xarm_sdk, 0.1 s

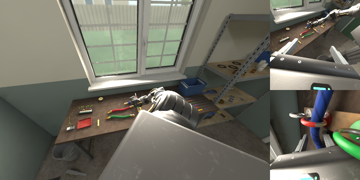R 476 -719 36, 53 -55 -64, -63 25 -73, 50. L 552 42 543, -23 -84 -49, -97 23 5, 110. Camera 91 -75 834, 36 -67 -64, -88 -48 0
right.set_servo_cartesian([476.2, -718.8, 36.2, -131.3, -12.5, -125.7])
right.set_gripper_position(386)
left.set_servo_cartesian([552.3, 41.8, 542.7, 173.9, -60.3, -98.2])
left.set_gripper_position(850)

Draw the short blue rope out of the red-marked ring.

right.set_servo_cartesian([476.3, -719.0, 35.9, -131.3, -12.5, -125.2])
right.set_gripper_position(77)
left.set_servo_cartesian([552.3, 41.7, 542.6, 173.9, -60.3, -98.2])
